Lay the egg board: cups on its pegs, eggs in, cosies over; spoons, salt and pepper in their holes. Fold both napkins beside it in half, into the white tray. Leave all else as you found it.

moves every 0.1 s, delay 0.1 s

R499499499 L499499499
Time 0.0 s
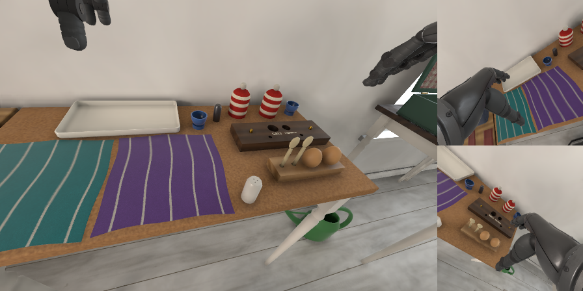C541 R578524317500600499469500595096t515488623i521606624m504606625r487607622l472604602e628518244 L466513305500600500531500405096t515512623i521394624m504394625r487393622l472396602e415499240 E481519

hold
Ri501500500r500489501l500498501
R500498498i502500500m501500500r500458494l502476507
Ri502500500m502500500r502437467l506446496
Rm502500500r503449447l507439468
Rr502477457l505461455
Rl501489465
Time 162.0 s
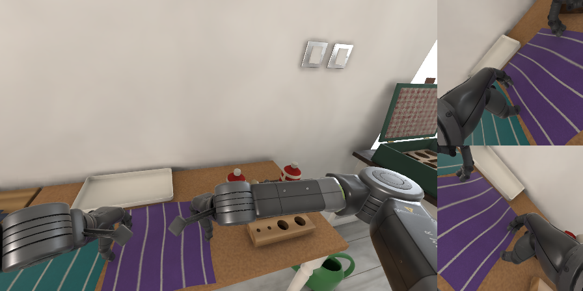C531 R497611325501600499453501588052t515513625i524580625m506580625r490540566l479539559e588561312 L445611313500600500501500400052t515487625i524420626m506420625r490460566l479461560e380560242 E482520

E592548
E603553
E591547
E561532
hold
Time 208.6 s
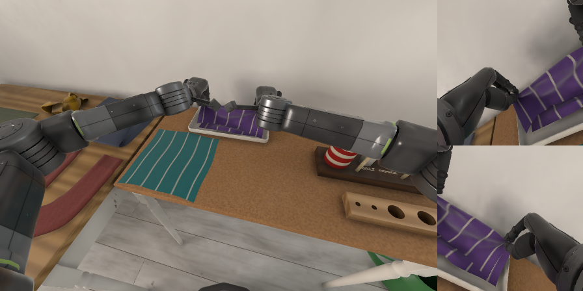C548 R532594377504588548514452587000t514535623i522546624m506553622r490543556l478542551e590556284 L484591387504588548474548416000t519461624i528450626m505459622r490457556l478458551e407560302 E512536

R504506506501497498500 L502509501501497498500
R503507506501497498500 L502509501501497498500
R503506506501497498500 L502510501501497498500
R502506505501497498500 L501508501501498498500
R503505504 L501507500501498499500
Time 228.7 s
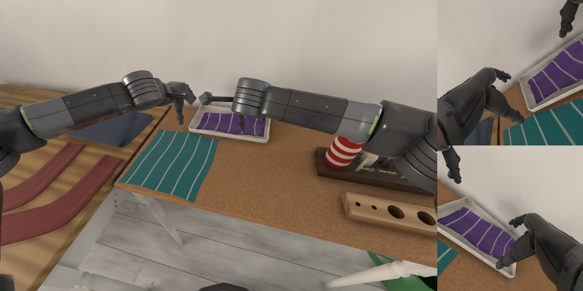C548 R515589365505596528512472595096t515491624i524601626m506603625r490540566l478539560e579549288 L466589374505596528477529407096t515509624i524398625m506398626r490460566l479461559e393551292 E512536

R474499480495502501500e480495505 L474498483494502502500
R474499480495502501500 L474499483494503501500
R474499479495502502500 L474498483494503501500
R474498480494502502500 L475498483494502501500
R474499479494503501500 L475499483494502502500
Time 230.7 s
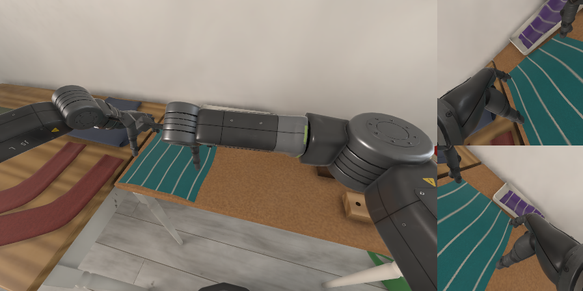C547 R485598337501600500522500598096t515491624i524601626m506603625r490540566l478539560e557551293 L437598351499600500467500406096t515509624i524398625m507397626r490460566l479461559e373550272 E512536

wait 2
R501501499 L501501499
R501505499 L501505499
R501510499 L501510499
R500513499 L501513499
R500515499e498506500 L501515499
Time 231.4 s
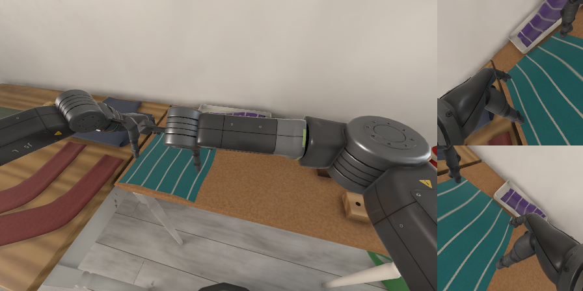C548 R486604335501600500521500598096t515491624i524601626m506603625r490540566l478539560e558556292 L437604348499600500468500405096t515509624i524398625m507397626r490460566l479461559e375553269 E512536

R500514499 L501514499
R501511499 L501511499
R501507498 L501507499
R501504498 L501503498
hold
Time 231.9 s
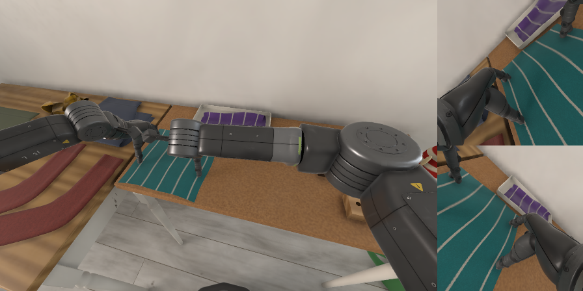C547 R485608337501600500522500598096t515491624i524601626m506603625r490540566l478539560e557556293 L437608351499600500467500406096t515509624i524398625m507397626r490460566l479461559e374552272 E512536

hold
hold
R501499500 L501500499
R501501499 L501501499
R501503499 L501502499
R500503499 L500503499
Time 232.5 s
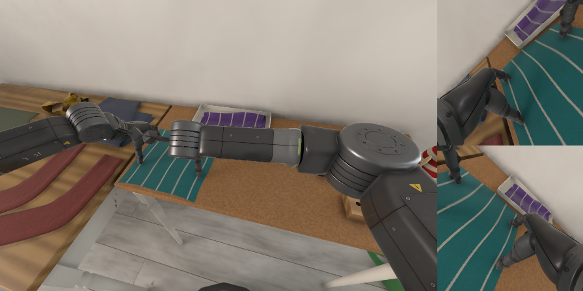C548 R486611335501600501521499598096t515491624i524601626m506603625r490540566l478539560e558558291 L437610348499600501468500405096t515509624i524398625m507397625r490460566l479461559e375554269 E512536

R500504499 L500504499
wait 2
L500504499
Lt500499500
L500504499
hold
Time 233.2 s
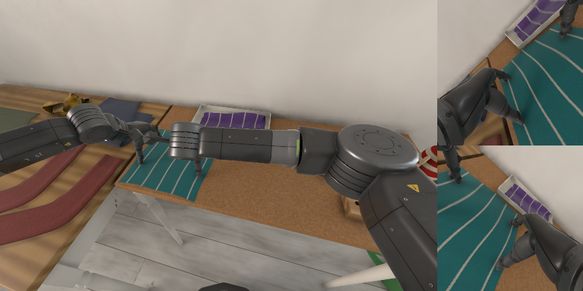C548 R485611336501600501521499598096t515491624i524601626m506603625r490540566l478539560e557559292 L437611349500600502468501405096t515510624i524398625m507398625r490460566l479461559e375555270 E512536

Lm499499500
Lt500498501
Rt500504501m501497501 Lt500493501i500501500m500503500
R501503499t500506501i500498500m500494501 L500503499t500492501i500503500m500506501
Rm500494500 Li500502500
Rt500507500i500499499 Lt500492501m500506501
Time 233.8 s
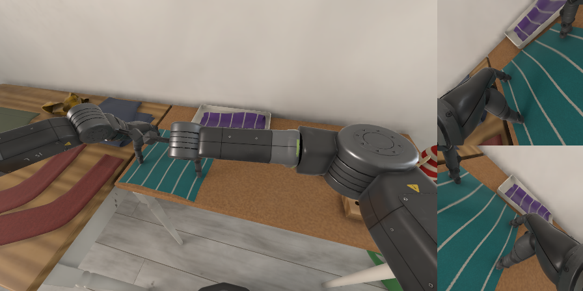C548 R485611336501600501521499598093t515492624i524598627m506601625r490540566l478539560e558559292 L437611349500600502468501405090t515505624i524401626m506399625r490460566l479461559e375555270 E512536

R501502498i500501499m500494500 Lt500494500i500500499
Rt500507501i500501499m500494501 L500503497t500494500i500499499m500505500
Rt500508501i500506499m500494501 Lt500494500i500495498
Lt500492500m500505500
L500502498m500506501
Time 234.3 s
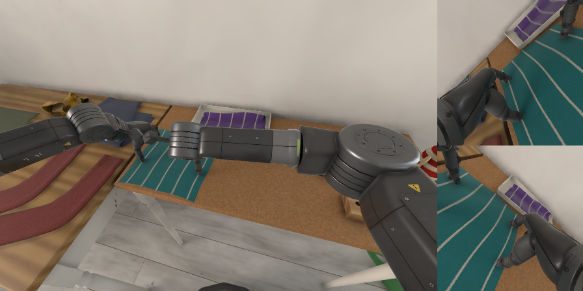C548 R485611336501600501521499598087t515498624i524601626m506598625r490540566l478539560e558559292 L437611349500600501468501405085t515501624i524400626m506401625r490460566l479461559e375554269 E512536

Rt500506500m500499500 Lt500492501
Rt500506500 Lt500492501
R500503498t500506500 L500503498t500493500m500505500
Rt500507500m500499500 Lt500494500
Rt500508501
Rt500504501i500501500 Lt501500500m500506500
Rt501515501i500495501m500492501r500500499l501500499
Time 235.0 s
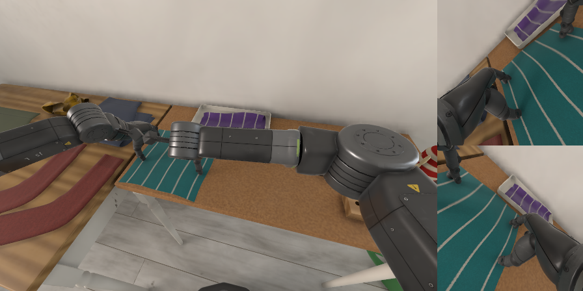C548 R485611336501600501521499598085t515501624i524602625m506600625r490540566l478539560e558559292 L437611349500600501468501405079t514495624i523400626m507404625r490460566l479461559e375554270 E512536

Rt501526499i499490503m500486501r500500497l501500497
Rt502534497i499486503m500483500 L500502498m500506501
R501503499t502531496i499488502m500484499r500500497l501500497
R502503499t502526494i500484499m500484498r500500497l501501497 L500503498
Rt501517495i500480498m500486498
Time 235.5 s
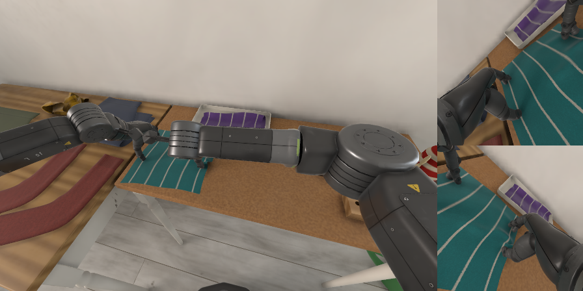C548 R485611336500600501521499598040t516533622i523594628m506582624r490540562l479539556e558559292 L437611349500600501468501405078t515496624i523400626m507406625r490460566l479461559e375554269 E512536

Rt501511496i499481497m500488498r500500497l500500498 Lm499505500
Rt501508497i499483497m500491498r500501497l500500498
Rt501508498i499484498m500491499l500500498
R500502497t500507498i499486498m500493499r500501498l500501498 Lt501492501i500498500m500503500
R500503497t500506498i499488498m500494499 L499502498t501481500i500504501m500509500r500500498l500500498
